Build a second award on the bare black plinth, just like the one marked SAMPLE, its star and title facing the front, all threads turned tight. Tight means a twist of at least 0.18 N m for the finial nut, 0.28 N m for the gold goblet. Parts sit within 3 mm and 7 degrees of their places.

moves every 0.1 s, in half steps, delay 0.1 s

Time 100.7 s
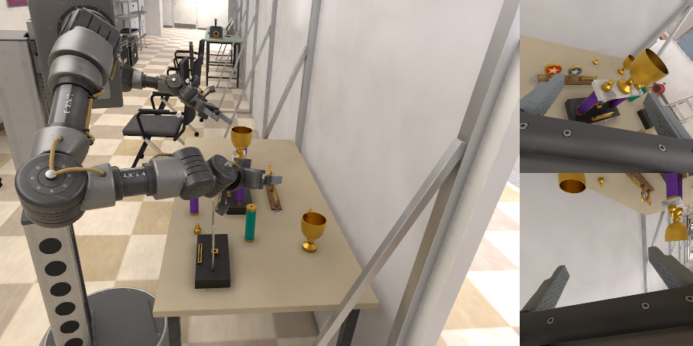C526 R509609469549537579413514547110e421578383 L474623620579532447459462417110e358592652

hold
L494492517502492502500
L483480544505478506500
L473470567509468509500
L470466574509464511500
L470464576509462511500
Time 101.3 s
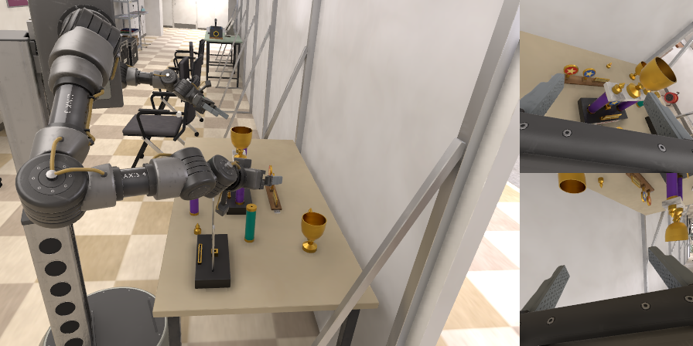C526 R509609469549537579413514547110e421578383 L470618632585539464478465409110e349588655

L470466578509462511500
L470466578511462509500
L470464580511462509500
L468466576509462511500
L466466578509462511500
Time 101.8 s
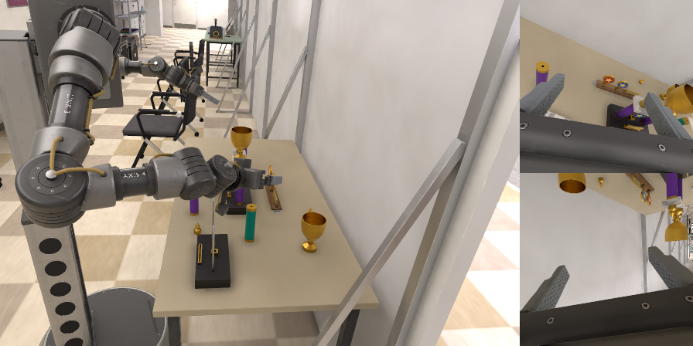C526 R509609469549537579413514547110e421578383 L462609651588548497512472405110e339579660

L466466576509462511500
L466464576509462511500
L466462578511462511500
L464464578511462511500
L464464576509462511500
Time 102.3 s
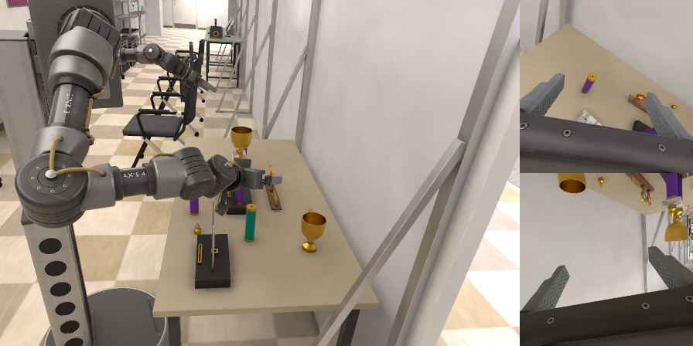C526 R509609469549537579413514547110e421578383 L454600671578555530545483412110e336569665

L462464577509462511500
L462464577509462511500
L462466577509462511500
L462464575509462511500
L462466573509462513500
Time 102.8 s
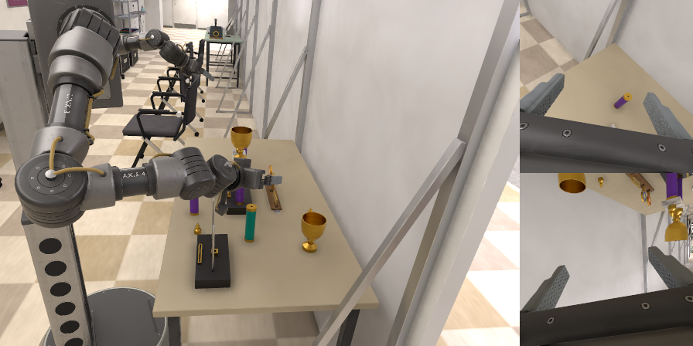C526 R509609469549537579413514547110e421578383 L444591690559557557572494431110e342562669

L472474553507472509500
L487486528
hold
hold
hold
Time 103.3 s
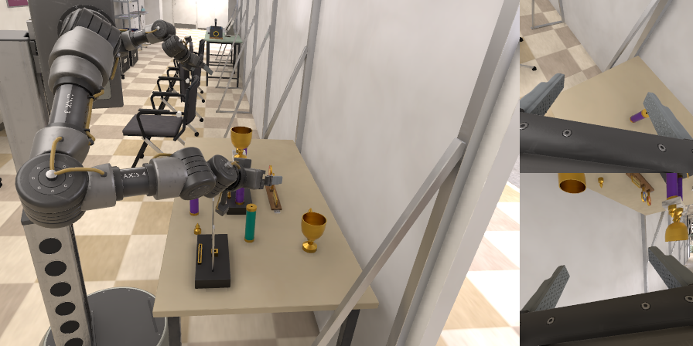C526 R509609469549537579413514547110e421578383 L440588697549557565580499440110e348560670

B502500500
B511500500
L502502502 B526500500
B540500500
L513508507500500502500 B549500500
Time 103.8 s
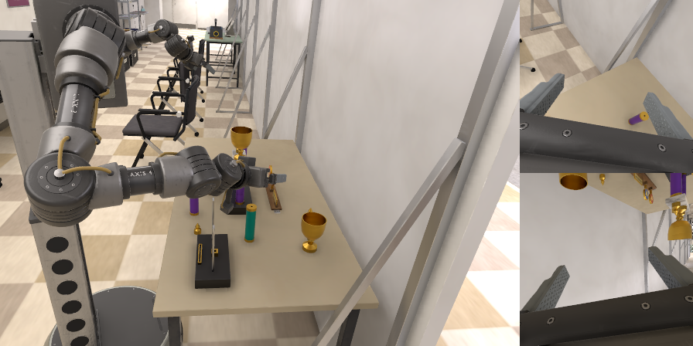C526 R517608472549537579413514548110e429578387 L447587700549557566580499440110e356560674

L513508507 B550500500
B543500500
L494496497 B528500500
hold
hold
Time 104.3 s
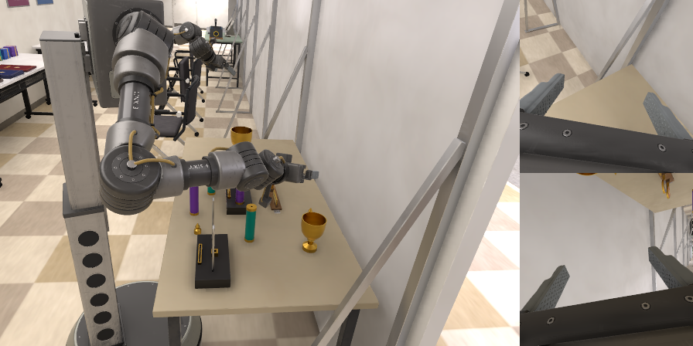C526 R536610481549538579413513547110e446578395 L467589710549558566580500440110e373560682

hold
hold
hold
hold
R502504500 L502504502
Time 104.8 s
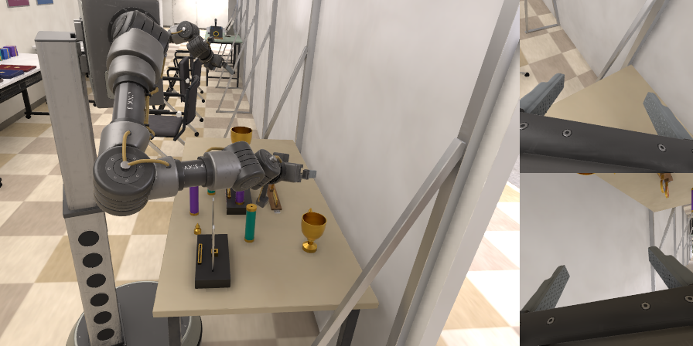C526 R535609480549538579413513547110e445578395 L466588709549558566580500440110e372560682

R496510498e500512500 L494508499e500512500
R494520499e500524500 L494520497e500524500
R498532500e500536500 L498534498e500534500
R502544500e500542500 L504544502e500540500
R504554502e500548502 L504554502e496548498
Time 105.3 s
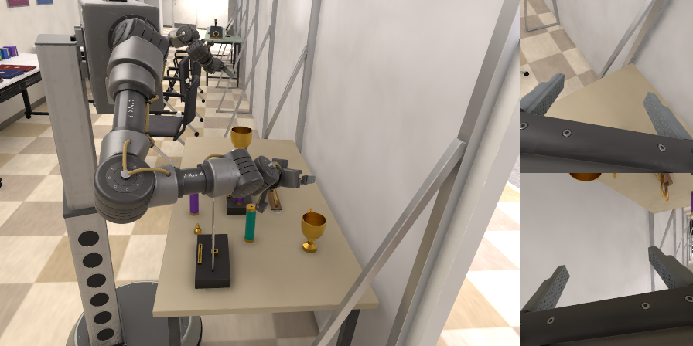C526 R534616480549537579413514547110e445584395 L465594709549557566580500440110e372567682

R500556500e498550502 L500554502e494550499
R498550500e500548502 L498550500e496548498
R498546498e500546500 L498546498e498546500
R500544500e500544500 L500546498e500546500
R502546500e500546500 L500546500e498544500
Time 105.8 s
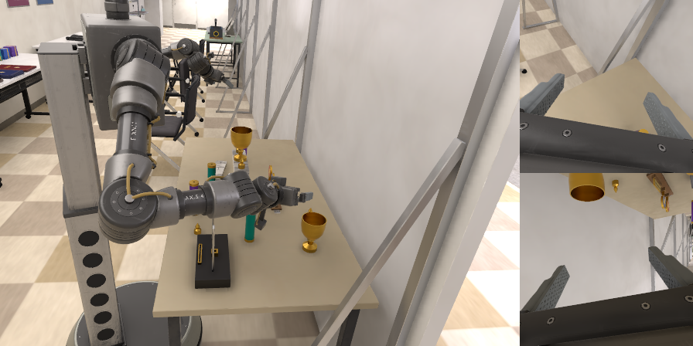C526 R534629480549537579413514547110e445596395 L465607709549557566580500440110e371579681

R500544500e500544500 L500544502e500544500
R500542500e500544500 L500542500e500544500
R498542500e500542500 L500540500e502544500
R498542500e500542500 L500540500e502542500
R500542500e500542500 L500542500e500542500
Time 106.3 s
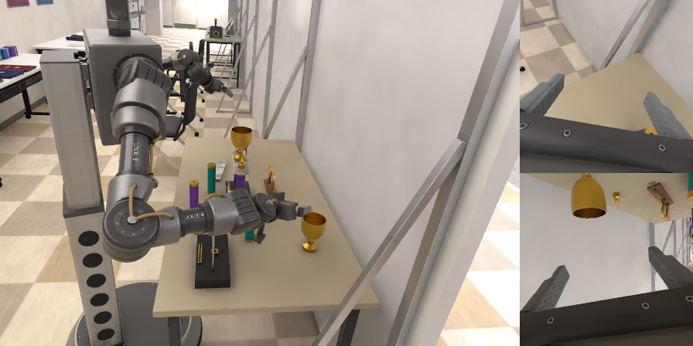C526 R534641480549537579413514547110e445608395 L465619709549557566580500440110e372590681

R502540500e500542500 L500542500e500542500
R500542500e500542500 L500542500e498542500
R500542500e500542500 L500542500e498542500
R498540500e500542500 L498542500e500542500
R500540500e500542498 L498540500e502542502
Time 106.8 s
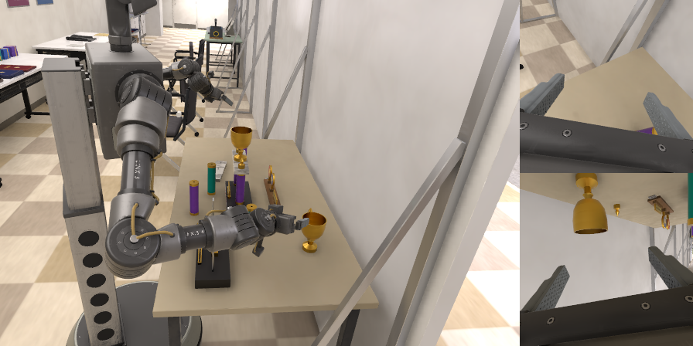C526 R534650480549537579413514547110e445618396 L465629709549557566580500440110e371601681

R500546500e500546500 L500544500e500546500
R500546500e500546500 L500546500e500546500
R500542500e500544500 L500544500e500544500
R500538500e502540498 L500538500e504540502
R500530500e502536496 L500528500e508536503
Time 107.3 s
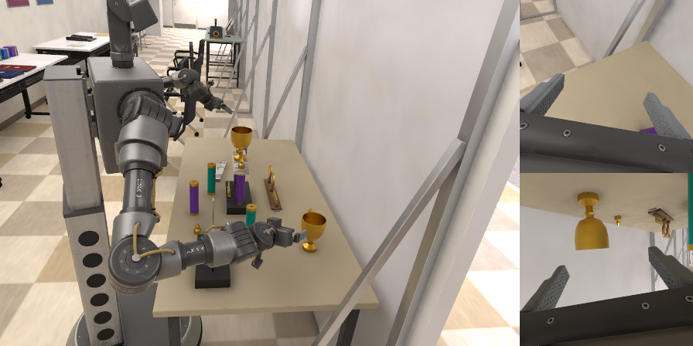C526 R534661480549537579413514547110e445629395 L465640709549557566580500440110e372612682

R500518500e502524498 L500518500e506524501
hold
hold
hold
hold
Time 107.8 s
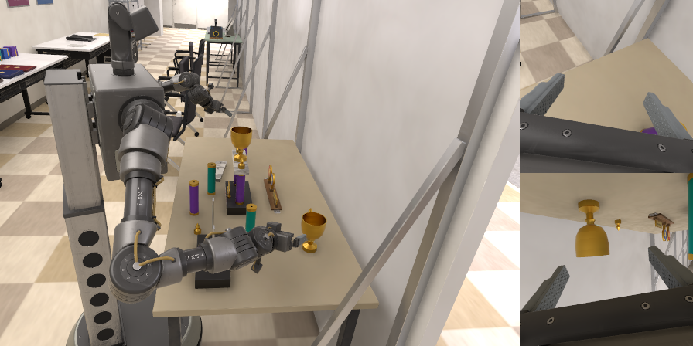C526 R534663480549537579413514547110e445632395 L465642709549557566580500440110e372615682

hold
R503488508503510508460
R504474516506522517460
R503470528507528523460 L500500500
R504476534507530525460
R504482540507532527460
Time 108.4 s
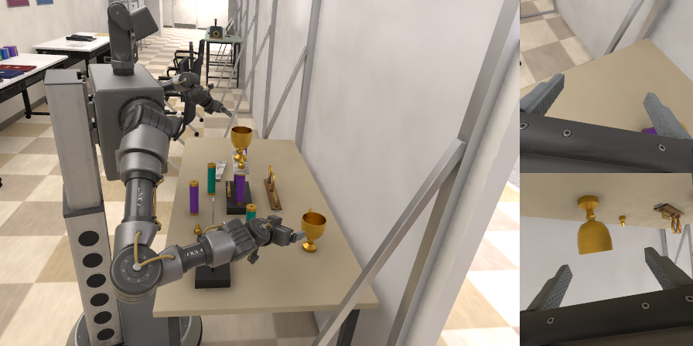C526 R535659484555541573420501560086e447634396 L465642709549557566580500440110e372615682

R504486540507532527461
R503488544507532525500
R503492546507530525500
R501494548507530525500
R501496548507530527500
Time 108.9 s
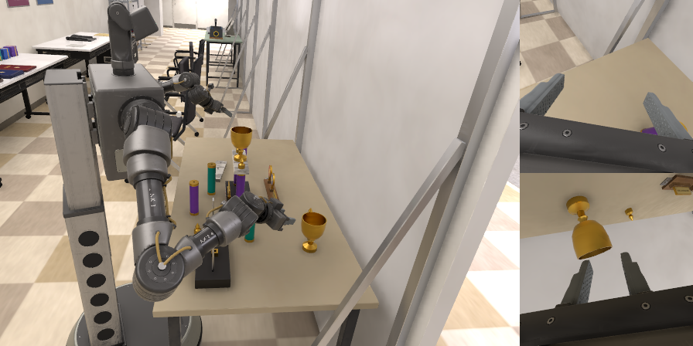C526 R536656496563552558444479580040e463635401 L465642709549557566580500440110e373615682

R501498546507530527500
R501500544507530525500e616478554
R501502542507528523500e618478566
R500502540506526521500e619468576
R502500534506524519500
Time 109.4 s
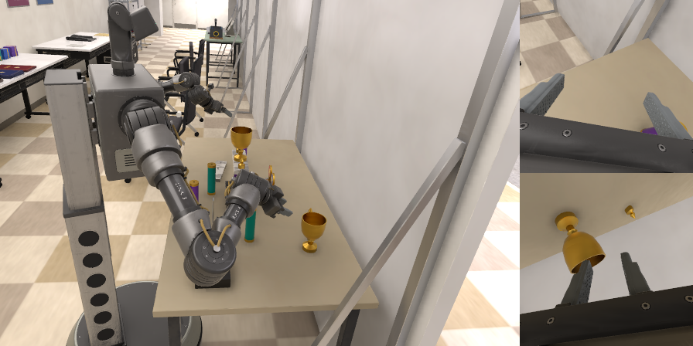C526 R536656507564561546469466589040e491629415 L465642709549557566580500440110e373615682

R501500530504520518500
R499500528504516516500e594434572
R501502526504514514500e587406559
R501504524504516516500e581388558
R499504526504518518500e574380574
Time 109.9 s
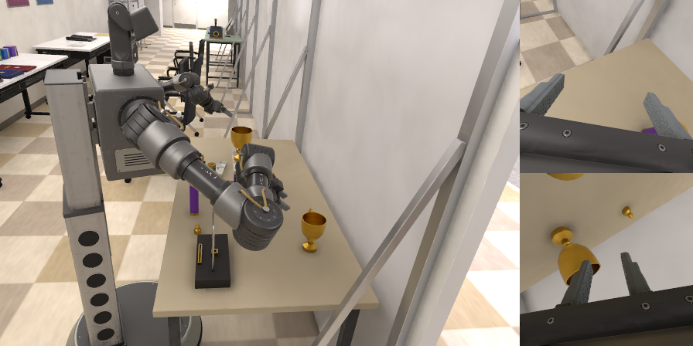C526 R536656514563567539488459590040e514611432 L465642709549557566580500440110e373615682

R499502530504520518500e566386587
R499504532502522520500e554402593
R498506538505526524500e541416600
R497506547505530526500e536424605
R497506551505532528500e525434598
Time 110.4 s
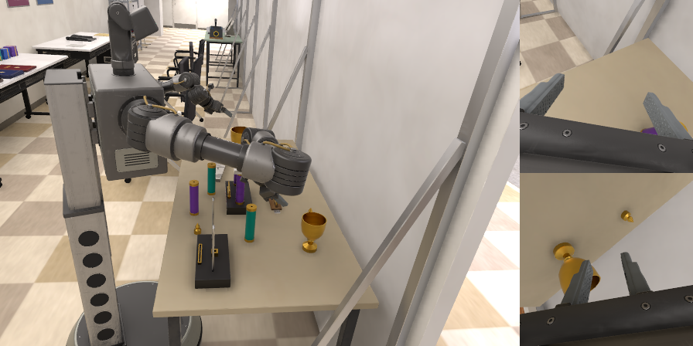C526 R536657524557577529516455588040e527588455 L465642709549557566580500440110e373615682

R498506553507532527500e515436585
R495510551507532527500e509442580
R496508553507532527500e502442574
R494510553507530527500e499454564
R496510555507530527500e496468559
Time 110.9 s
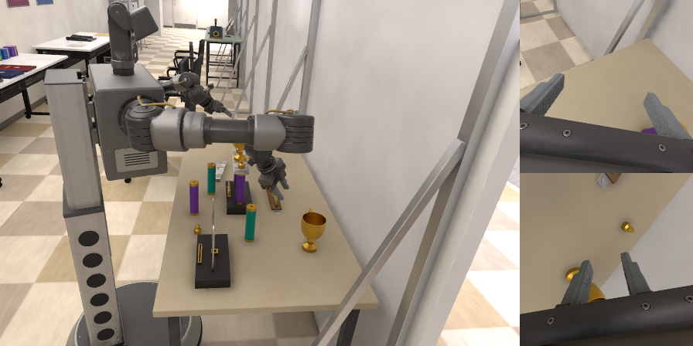C526 R535659536546587520547457577040e529573475 L465642709549557566580500440110e373615682

R496514553507530527500
R496516553509532525500
R494516553509532525500
R496516553507530525500
R496518553507530527500
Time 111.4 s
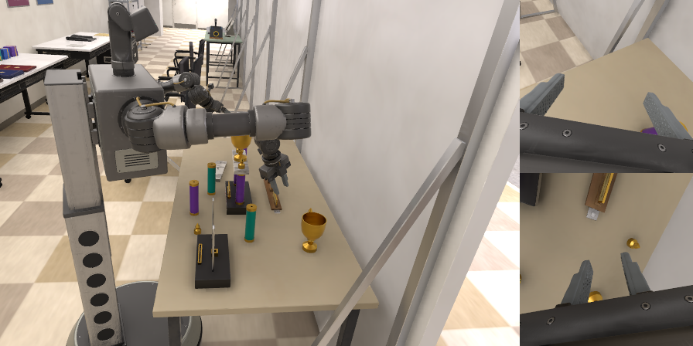C526 R534663550530594516575467558040e528575486 L465642709549557566580500440110e373615682

R496518555509532527500
R496520555509532525500
R496522553509530525500
R494524553507530525500
R496524553507532525500
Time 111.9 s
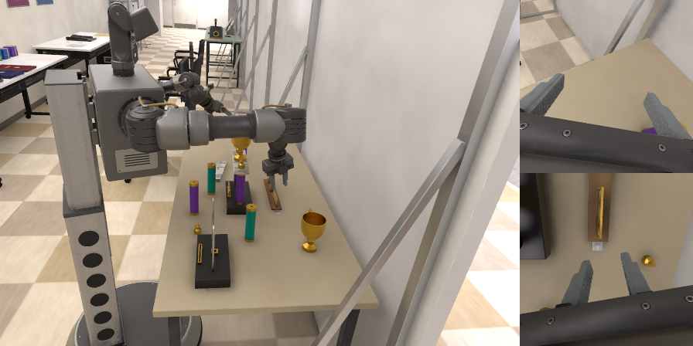C526 R533668563512598517593483533040e527582496 L465642709549557566580500440110e373615682

R494532553507530525500
R495538549508526521500
R498548536505518513500
R499548524503510508500e488530523
R499534510
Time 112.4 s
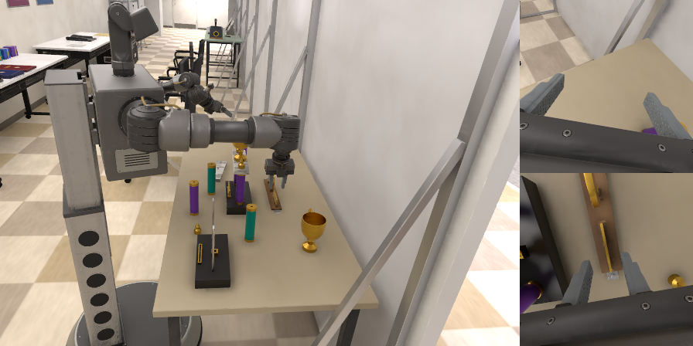C526 R532679576497598520599500511040e524592504 L465642709549557566580500440110e373615682

R500510504
hold
hold
R500502500
R500518504
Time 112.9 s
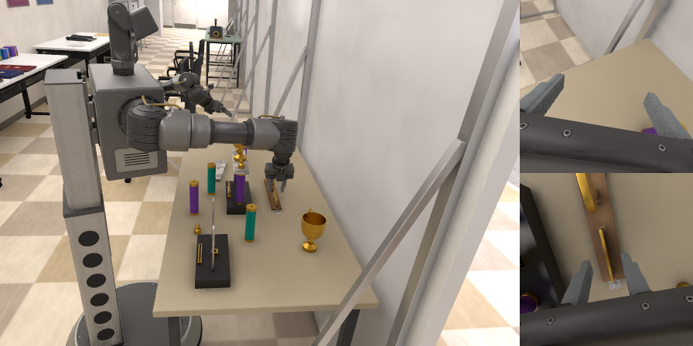C526 R532681576498598521599500510040e524592505 L465642709549557566580500440110e372615682

R499536508
R497546510
R499542510
R499528506
R500510502
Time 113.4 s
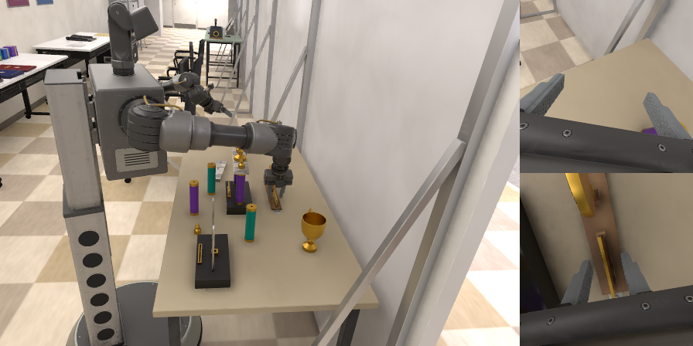C526 R532690578497598520599501511040e522598509 L465642709549557566580500440110e372615682

hold
hold
hold
R500500500500500500495
hold
R500500500500500500495
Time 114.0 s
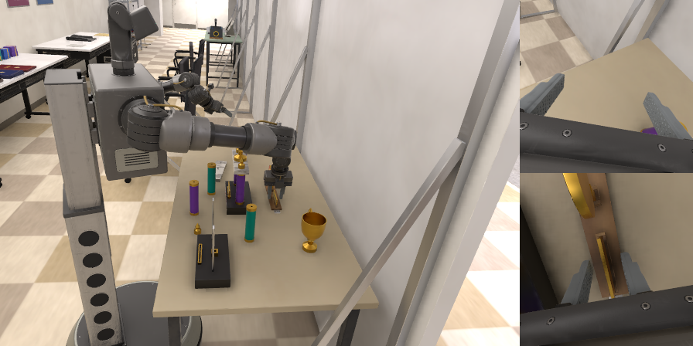C526 R532690578498598521599500510035e522599509 L465642709549557566580500440110e372615682

hold
R500500500500500500495
hold
R500500498500500500495
hold
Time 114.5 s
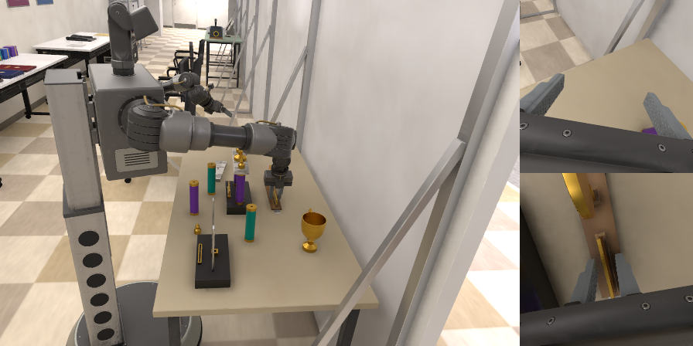C526 R532690578498598520599500510021e522599509 L465642709549557566580500440110e372615682

R500498500500500500495
hold
R500500500500500500495
hold
R500500498500500500497
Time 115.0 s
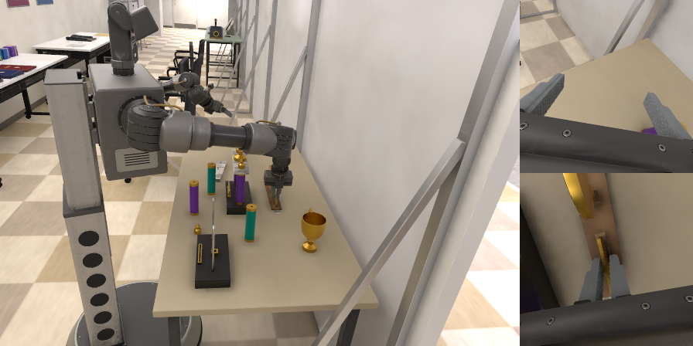C526 R532690578497598520599500510010e522599509 L465642709549557566580500440110e372615682

hold
R500498500500500500497
hold
R500496500
R500480500
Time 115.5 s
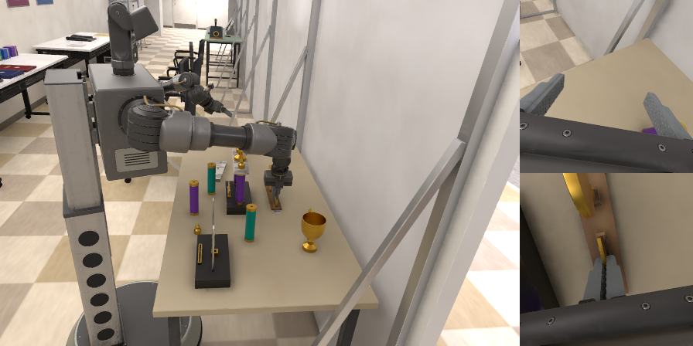C526 R532690578497598520599500511003e522598509 L465642709549557566580500440110e372615682

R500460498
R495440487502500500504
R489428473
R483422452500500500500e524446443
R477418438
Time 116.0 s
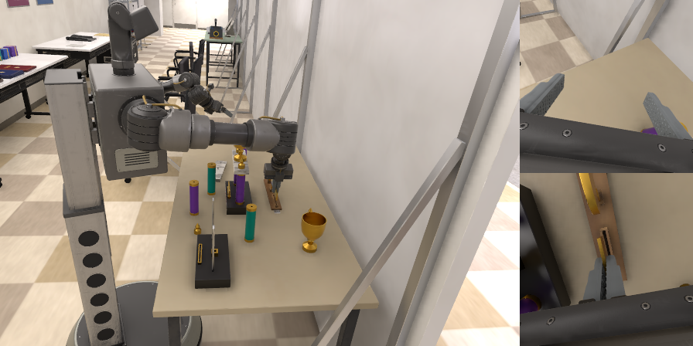C526 R531677575498598521599500510003e526590501 L465642709549557566580500440110e372615682

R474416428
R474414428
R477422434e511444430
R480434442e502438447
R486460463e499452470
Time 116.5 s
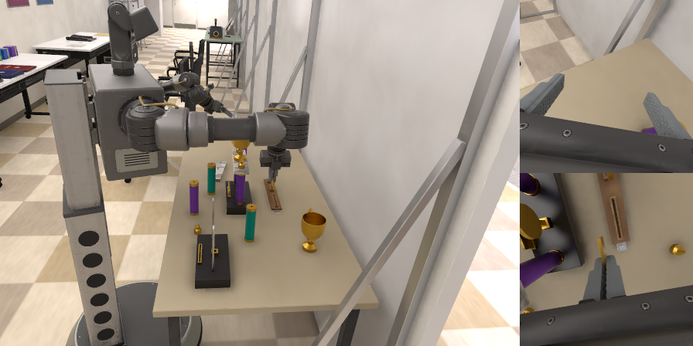C526 R525657558498598521599499510003e529576483 L465642709549557566580500440110e372615682

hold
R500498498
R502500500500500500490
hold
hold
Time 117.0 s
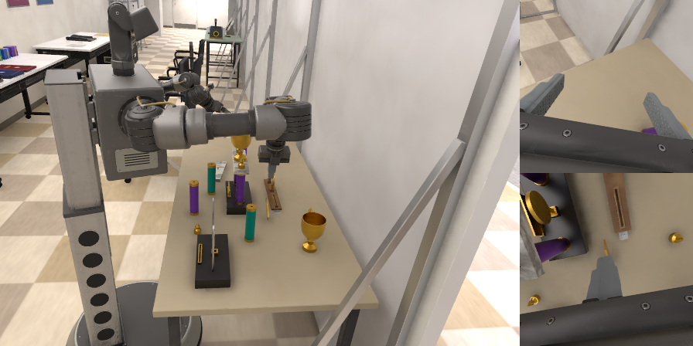C526 R524654555498598521599500510000e529573481 L465642709549557566580500440110e373615682

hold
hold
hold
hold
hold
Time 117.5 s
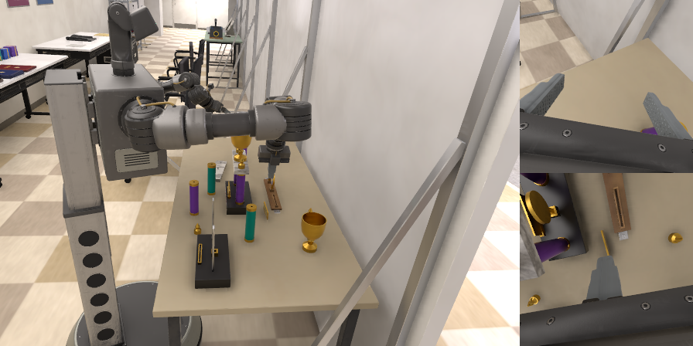C526 R524653555498598521599500510000e529573481 L465642709549557566580500440110e373615682

hold
hold
R500514482498500500522
R498532462496498498500
R498550442494496499500
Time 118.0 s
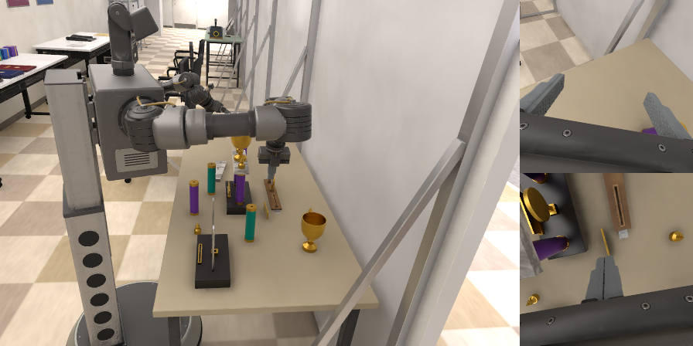C526 R523658550498598519599499511021e529574479 L465642709549557566580500440110e373615682

R497560440492496499500
R497570474488496499500
R494572519486496500500
R493566551488496499500
R494558557492498499500
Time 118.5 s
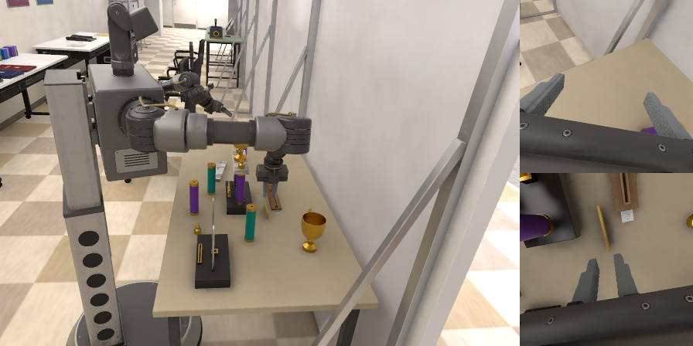C526 R523673549498599510599501515022e529584485 L465642709549557566580500440110e373615682

R496552541
R498546516e493526531
R498528502
R500510500
hold
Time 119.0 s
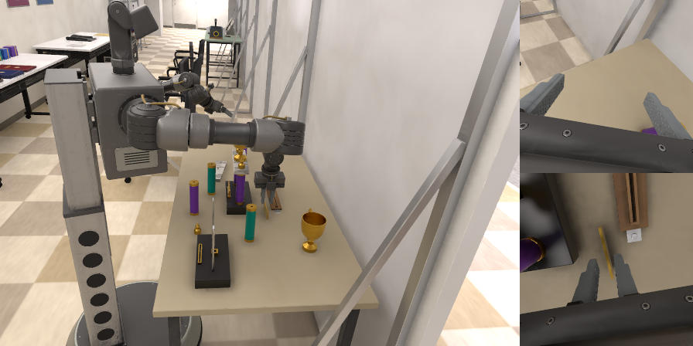C526 R522682554498600509599500515022e527589493 L465642709549557566580500440110e372614682

hold
hold
R500518502
R500538504
R499550506500498500500
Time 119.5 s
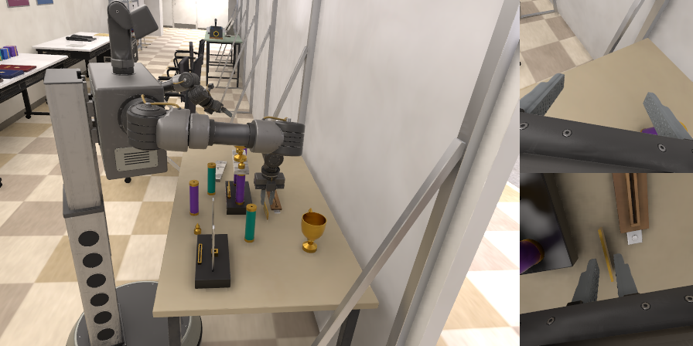C526 R522686555498600509599500515022e527592494 L465642709549557566580500440110e372614682

R501546506
R498530502
hold
hold
hold
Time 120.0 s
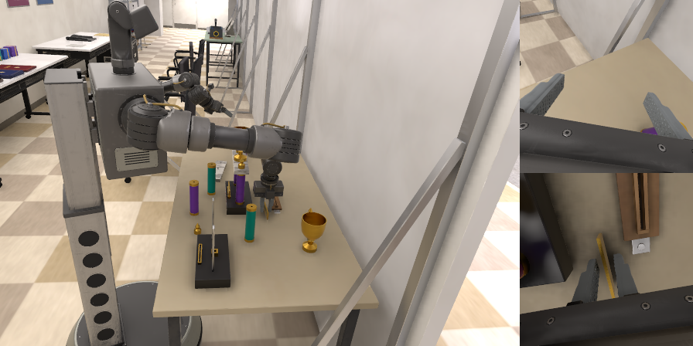C526 R522692556498600509599500516022e526596495 L465642709549557566580500440110e372614682

hold
R500500500500500498495
R500500500
R500500500500500500495
hold
R500500500500500500495
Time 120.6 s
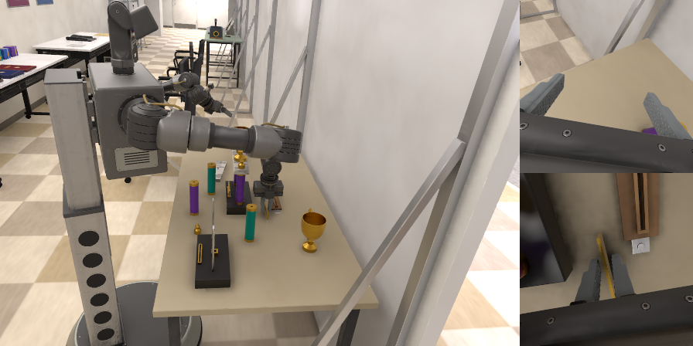C526 R522692556499600509599500515017e526596495 L465642709549557566580500440110e372614682

hold
R500500500500500500496
R500500500500500500496
R500500500500500500497
hold
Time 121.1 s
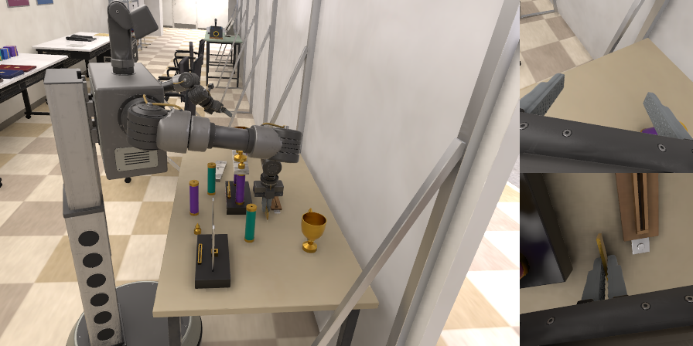C526 R522692556499600509599500515004e526596495 L465642709549557566580500440110e372614682

R500500500500500500497
hold
R500490500
R500472500500500500504
R504450502
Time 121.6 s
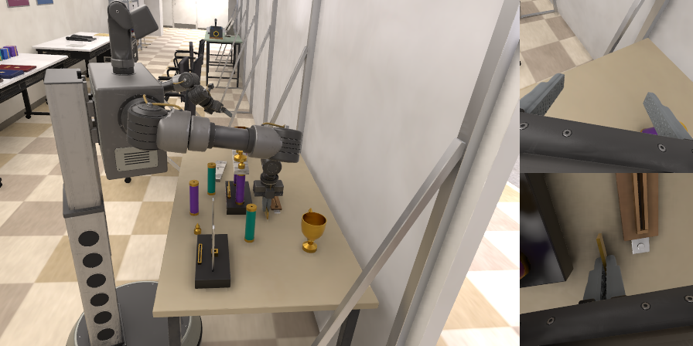C526 R522690556499600509599500516003e526595495 L465642709549557566580500440110e372614682

R510436503
R521426510
R536420518e501440510
R547414523e500436516
R551410525e494432521
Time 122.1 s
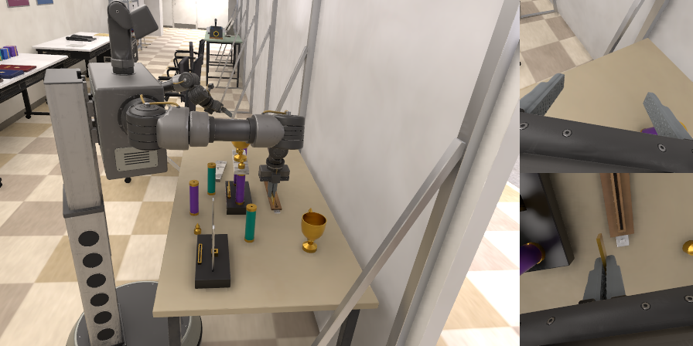C526 R529671559499600509599500516003e527582496 L465642709549557566580500440110e372614682

R547416523e492430521
R542426520e488430523
R530446513
R515472506
hold
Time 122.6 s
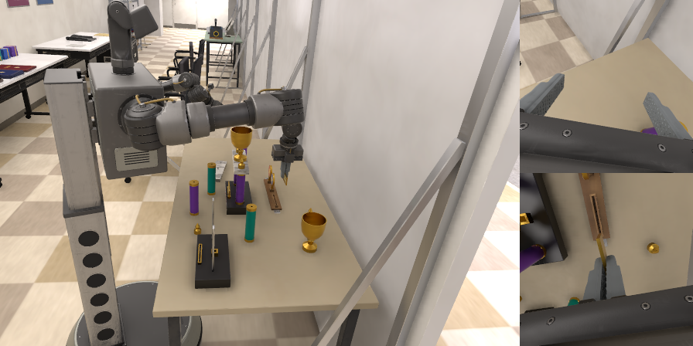C526 R538656563499600509599500516003e525569500 L465642709549557566580500440110e372614682

hold
hold
R500500500 B500500499
B500500493
B500500481
R502500496 L502500498 B500500466
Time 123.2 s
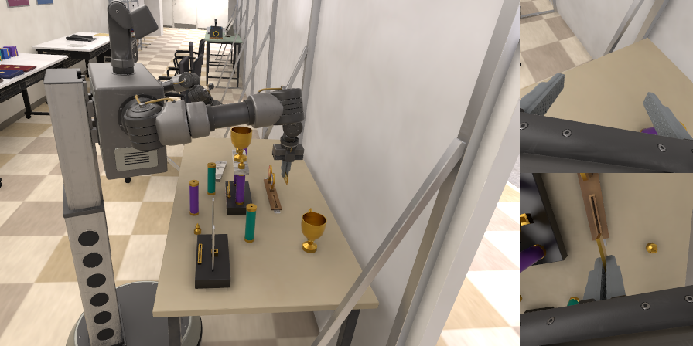C526 R538656562499600509599500514003e524569497 L467642708550557565579500439110e375614682

L504498496 B500500452
L506498495 B500500441
R500500496 B500500432
L502500498 B500500426
R500498498 B500500423
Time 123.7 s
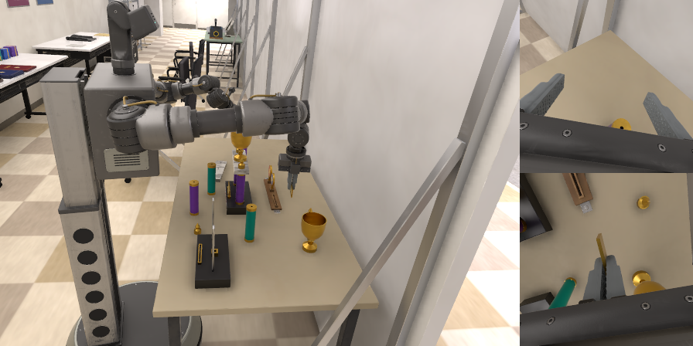C526 R542656527501600509600500491003e515569469 L507642686563557552564500423110e410615681

R500498498 B500500423
B500500425
B500500431
B500500440
B500500450
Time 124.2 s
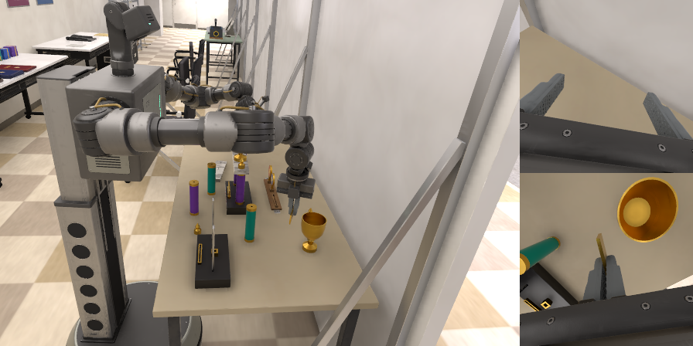C526 R538656490503600508595500468003e496569438 L542642653574557536544500410110e449615671

R498498504 B500500463
L498498504 B500500477
R500498504 L496500504 B498500490
R500498504 L497500506 B490500498
B476500501
